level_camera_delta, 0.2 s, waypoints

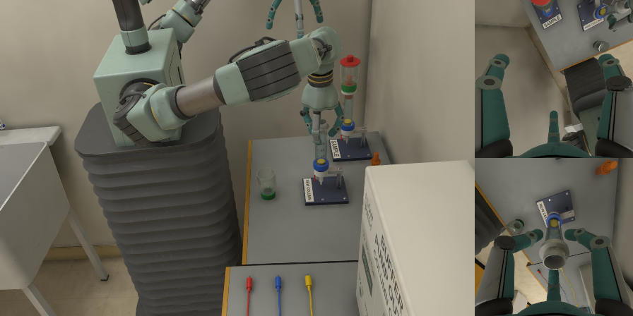R 141 639 926, 0 100 0, 63 0 -78, 40, tips 0 -28 147, 24 14 147, -24 14 147. L 111 434 1157, 0 100 0, 3 0 -100, 142, tips 0 82 147, 71 -41 147, -71 -41 147. Base. Camera 844, -7 60 80, 99 12 0

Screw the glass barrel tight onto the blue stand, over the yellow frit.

R500501500500467500473t500509499i491494500m507496499 L500500500500500500500 B500500500
